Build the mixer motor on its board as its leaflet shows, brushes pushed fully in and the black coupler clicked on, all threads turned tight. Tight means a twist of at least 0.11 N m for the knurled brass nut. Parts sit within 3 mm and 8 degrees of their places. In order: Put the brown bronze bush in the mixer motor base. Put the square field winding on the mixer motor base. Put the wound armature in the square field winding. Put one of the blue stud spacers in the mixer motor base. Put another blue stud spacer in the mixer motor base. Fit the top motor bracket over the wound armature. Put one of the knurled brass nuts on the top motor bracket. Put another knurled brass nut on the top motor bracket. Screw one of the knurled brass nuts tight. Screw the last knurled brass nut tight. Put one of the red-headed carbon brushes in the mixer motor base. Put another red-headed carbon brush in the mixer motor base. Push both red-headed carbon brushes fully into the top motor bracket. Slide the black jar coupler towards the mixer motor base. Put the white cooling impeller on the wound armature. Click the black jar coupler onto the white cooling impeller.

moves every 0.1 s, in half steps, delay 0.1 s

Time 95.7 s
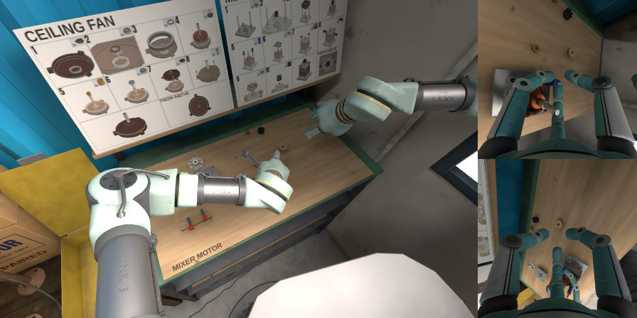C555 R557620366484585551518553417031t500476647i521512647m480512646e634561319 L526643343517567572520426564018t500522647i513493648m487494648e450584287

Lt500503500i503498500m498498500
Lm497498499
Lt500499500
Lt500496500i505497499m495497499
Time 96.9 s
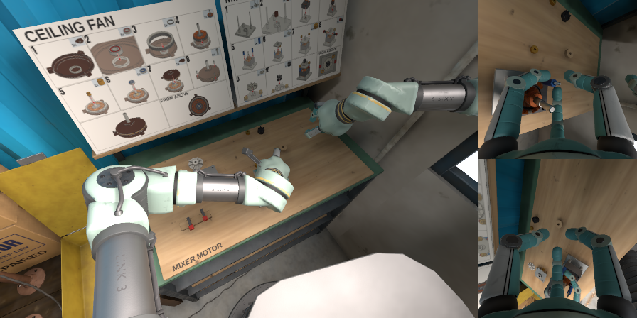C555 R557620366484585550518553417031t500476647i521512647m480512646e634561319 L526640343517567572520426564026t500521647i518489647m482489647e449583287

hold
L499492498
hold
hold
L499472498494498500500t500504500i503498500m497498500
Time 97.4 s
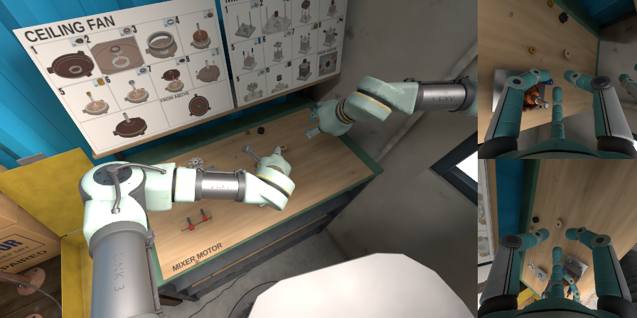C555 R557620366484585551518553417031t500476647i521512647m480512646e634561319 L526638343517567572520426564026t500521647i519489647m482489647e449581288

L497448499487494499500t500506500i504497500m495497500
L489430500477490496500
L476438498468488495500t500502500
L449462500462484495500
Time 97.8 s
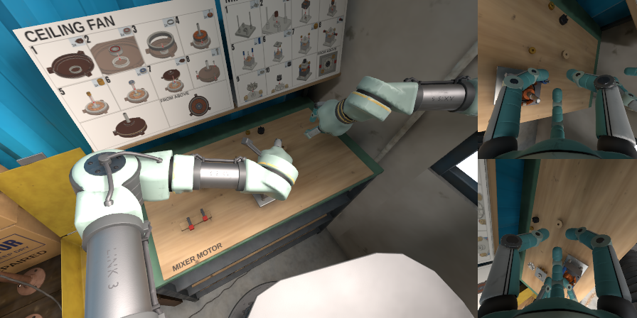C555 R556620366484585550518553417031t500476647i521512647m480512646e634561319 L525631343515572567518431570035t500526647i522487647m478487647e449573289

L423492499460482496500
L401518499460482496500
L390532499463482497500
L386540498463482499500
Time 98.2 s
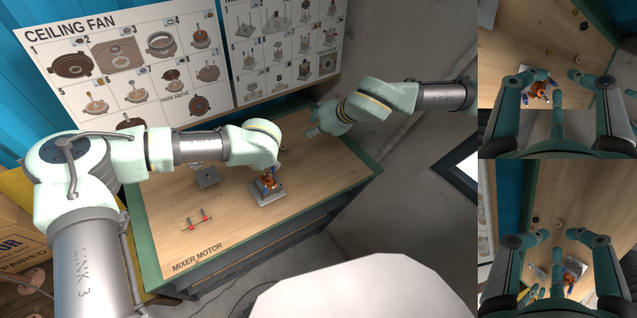C555 R557620366484585551518553417031t500476647i521512647m480512646e634561319 L513628343511586549507450586037t500526647i522487647m477487647e443562287

L386542498464480501500
L387540500462480502500
L389540501463480503500
L394542504464478505500
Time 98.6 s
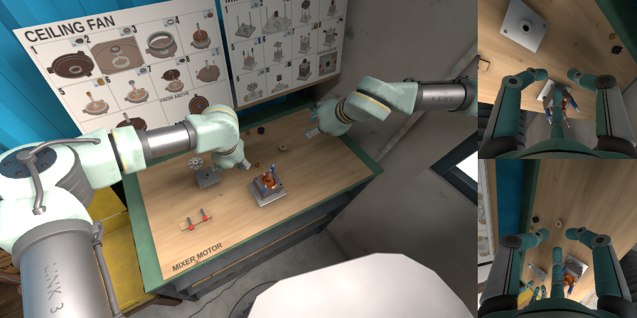C555 R556620366484585551518553417031t500476647i521512647m480512646e634561319 L491636343507596528496472596037t500526647i522487647m477487647e436562282

L406544506466480506500
L437540509470482505500
L466534511476486505500
L488520509
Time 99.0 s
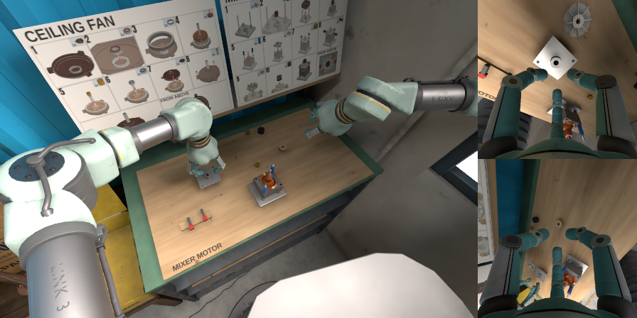C555 R556620366484585551518553417031t500476647i521512647m480512646e634561319 L473645344502600506483494598037t500526647i522487647m477487647e437565282

hold
hold
hold
hold
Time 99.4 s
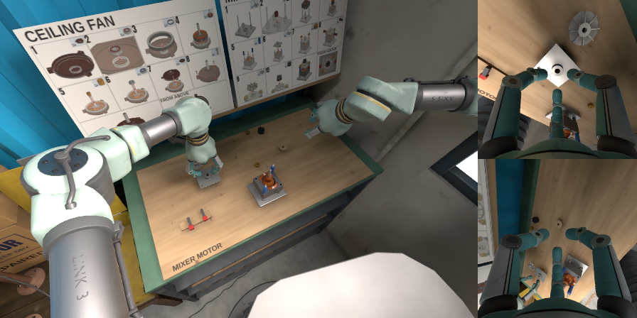C555 R556620366484585550518553417031t500476647i521512647m480512646e634561319 L472648345500600500480500598037t500526647i522487647m477487647e440567285

hold
hold
L501508497
L501520497498500501500
L501536497
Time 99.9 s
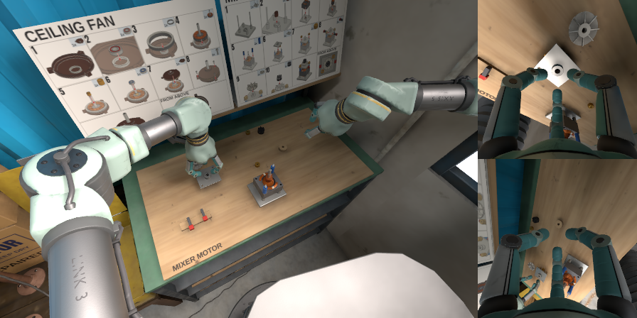C555 R556620366484585551518553417031t500476647i521512647m480512646e634561319 L472648345500600500480500598037t500526647i522487647m477487647e441567285

L501542497
L501538497
L501526497
L501512497
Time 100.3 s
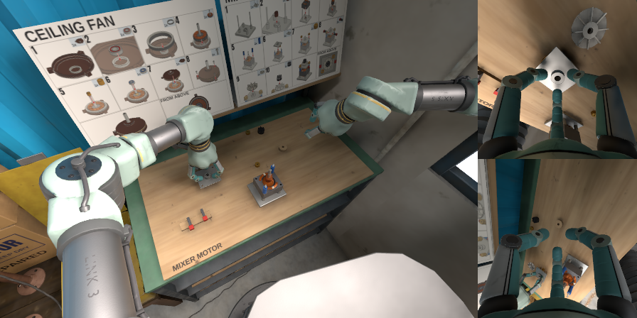C555 R556620366484585550518553417031t500476647i521512647m480512646e634561319 L472656345500600499480501598037t500526647i522487647m477487647e443572286

hold
hold
Li501500500
hold
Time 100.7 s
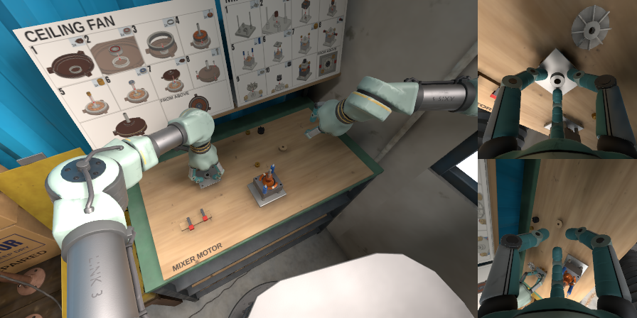C555 R556620366484585551518553417031t500476647i521512647m480512646e634561319 L472657345500600500480500598037t500526647i523487647m477487647e443574286

hold
L499498496
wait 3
Lt500492500i493504500m507504500
Lt500497499i497502499m503502499
Lt500493497i490506496m510506496
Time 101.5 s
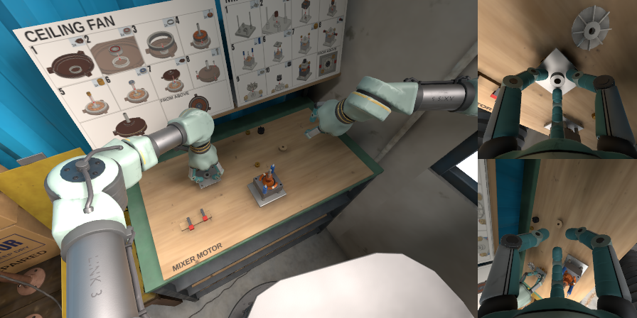C555 R556620366484585551518553417031t500476647i521512647m480512646e634561319 L472657345500600500480500598030t500522647i520488647m480488647e443573286

Lt500489495i485508493m514508493
L501496497t500489496i486508494m514508494
hold
hold
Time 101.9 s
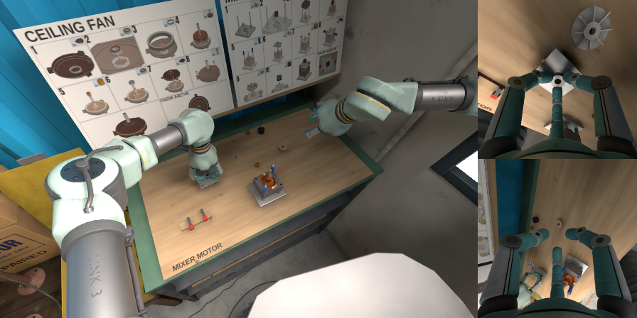C555 R556620366484585550518553417031t500476647i521512647m480512646e634561319 L472657345500600499480500598019t500519645i515492645m485491645e443574286

hold
L499492498t500491496
L499486498
L499472498
L500458496t500496499i494503497m506504497
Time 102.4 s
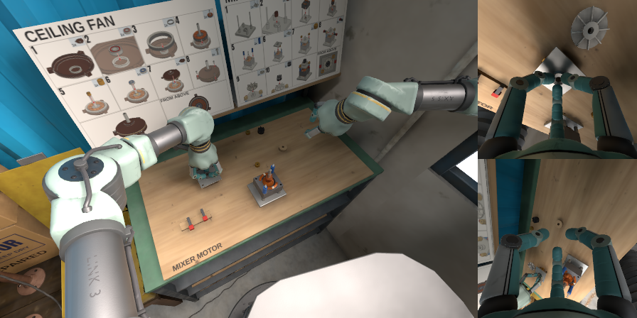C555 R556620366484585551518553417031t500476647i521512647m480512646e634561319 L472656345500600499480500598012t500515643i512494644m488493644e443573286

L505434496t500495498i493504496m507504496e498458505
L513418495t500494498i492504496m508505496e496444501
L533412490m509505495
L558420484
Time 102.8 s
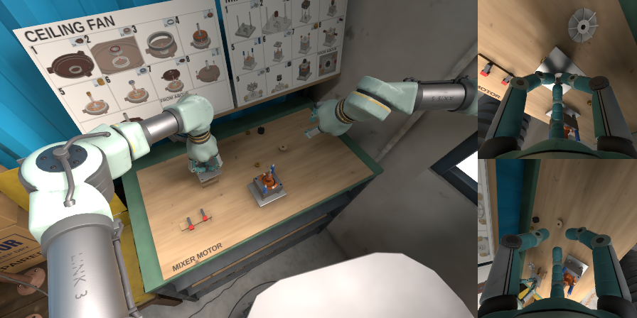C555 R556620366484585551518553417031t500476647i521512647m480512646e634561319 L473644345500600500480500598012t500515644i511494644m488494644e441565285

L588432477i492504495
L606440475
L615444471
L616444473500498500500
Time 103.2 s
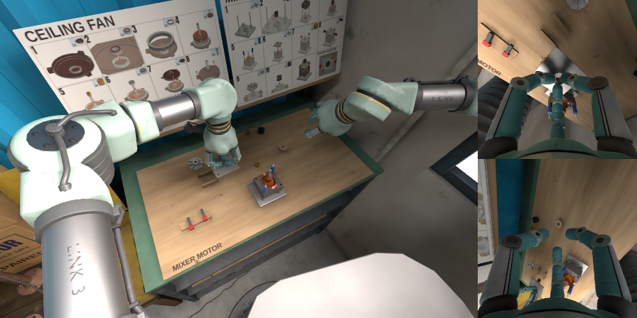C555 R556620366484585551518553417031t500476647i521512647m480512646e634561319 L490632341500600500480500598012t500515644i511494644m488494644e445556288

L615446471e569452529
L613448472
L607454472
L595466475
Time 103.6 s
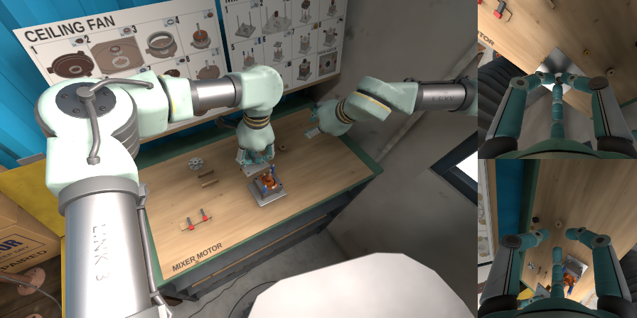C555 R557620366484585550518553417031t500476647i521512647m480512646e634561319 L512622336499600500479500598012t500515644i511494644m488494644e457546293

L562490483
L531512491
L505516496
L499508496
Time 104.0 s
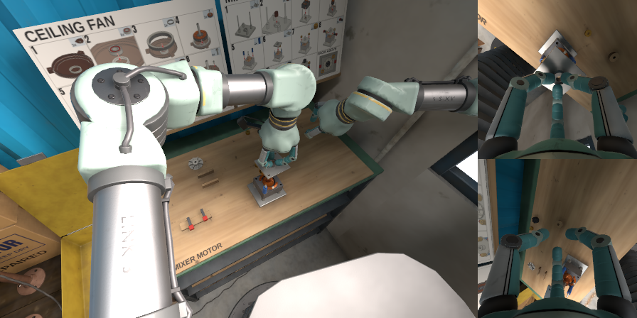C555 R557620366484585551518553417031t500476647i521512647m480512646e634561319 L523621334499600500479500598012t500515644i511494644m488494644e466544296

hold
hold
hold
L499500498497500499500
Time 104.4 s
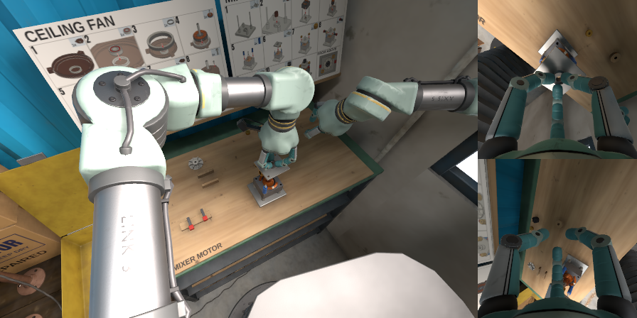C555 R556620366484585551518553417031t500476647i521512647m480512646e634561319 L522622334500600500479500598012t500515644i511494644m488494644e466545296

L499506498497502497500
L497516497496502495500
L497522497495502493500
L497524497496502495500
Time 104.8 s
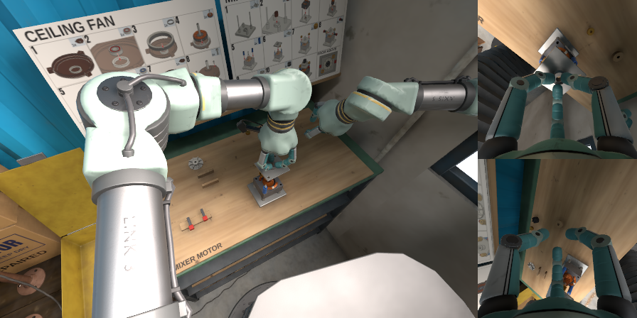C555 R557620366484585550518553417031t500476647i521512647m480512646e634561319 L523624334502600497480503598012t500515644i511494644m488494644e466547296

L499522496497502497500
L499524496
L499526496
L499526498
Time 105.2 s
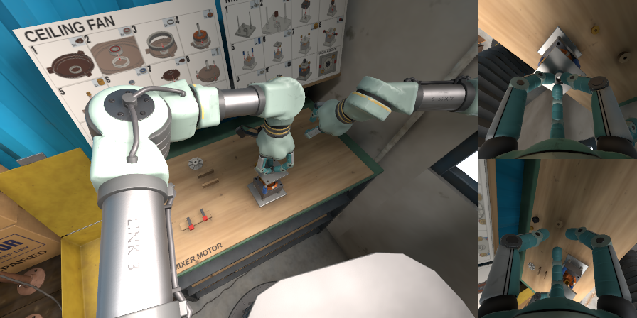C555 R557620366484585550518553417031t500476647i521512647m480512646e634561319 L522629334503600495481506598012t500515644i511494644m488494644e465551297

L499524496
L499516496
L496518495
L497518497
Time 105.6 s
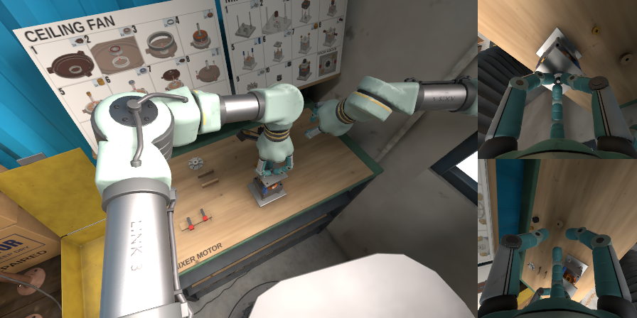C555 R557620365484585551518553417031t500476647i521512647m480512646e634561319 L523632334503600496481505598012t500514644i511493643m488493644e465554297

hold
hold
hold
hold
L497514493
